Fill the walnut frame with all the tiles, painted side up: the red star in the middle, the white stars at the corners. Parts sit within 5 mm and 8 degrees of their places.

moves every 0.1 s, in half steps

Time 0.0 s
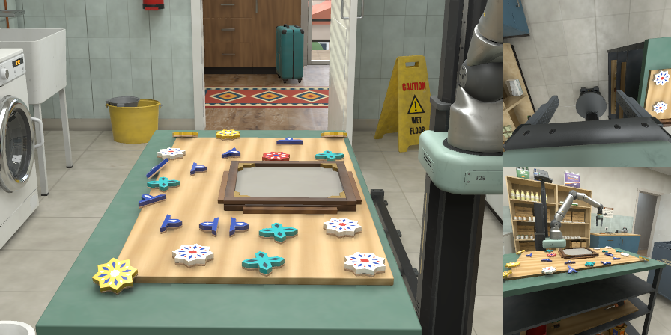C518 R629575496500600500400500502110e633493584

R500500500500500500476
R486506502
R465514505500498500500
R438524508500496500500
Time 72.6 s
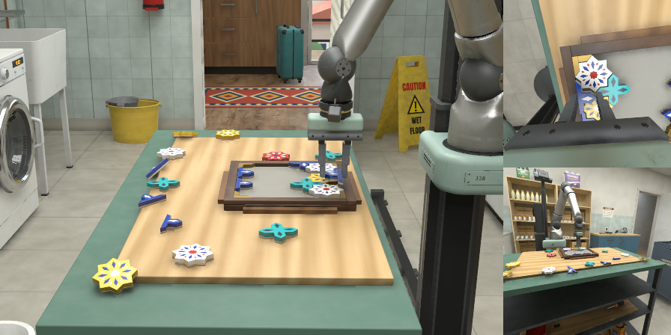C518 R545621597500600500400500504034e596489612

hold
hold
R500502500
R500506498500498498500
R501508496
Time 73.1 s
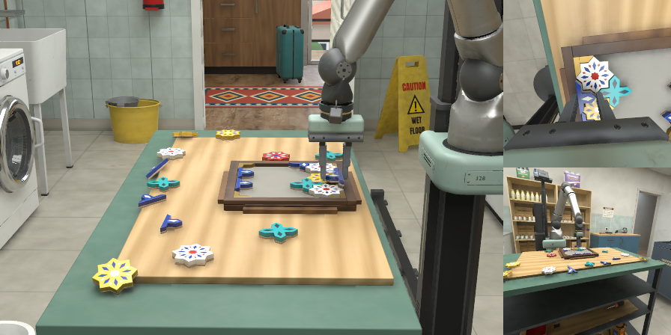C518 R545622597501600500400501503034e595489612

R500508498
R502506500
R500508500
R500506500
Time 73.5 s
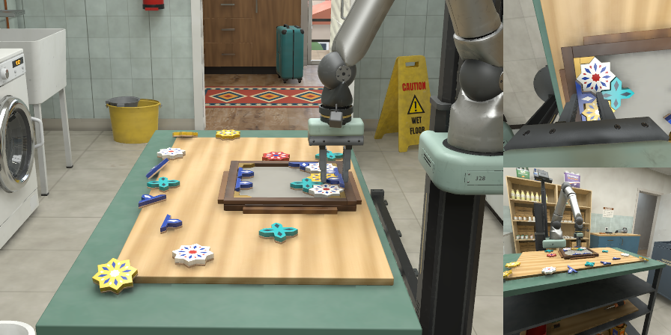C518 R545623596501600500400501502034e594490611

R500504500
R500502500500500500510
R500502500500500500509
hold
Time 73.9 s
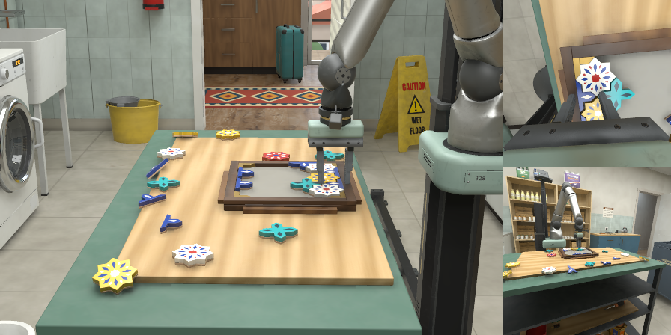C518 R545624596501600500400501502044e593490611

hold
hold
hold
R498492500
R492486499500504500500
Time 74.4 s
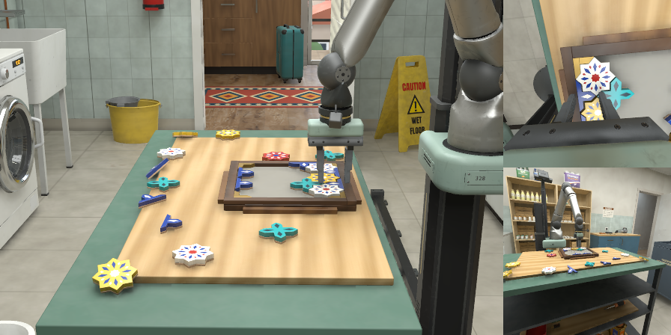C518 R545623596501600500400501503043e594490611

R470486498500512502500
R446488494497518504505
R422492491497522504500
R406496491497522504500
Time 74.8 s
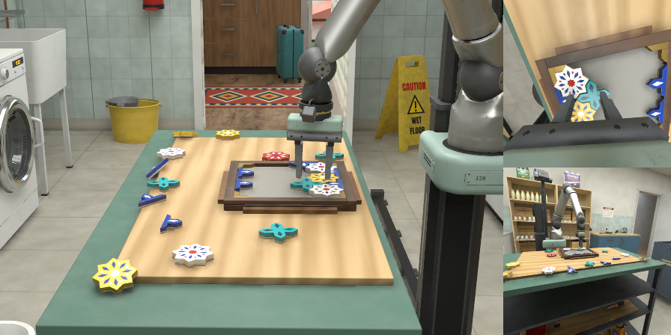C518 R531621595498600499401499517048e590492610

R398498490497522504500
R398498490495522503500
R399500488495520503500
R398502490495522505500
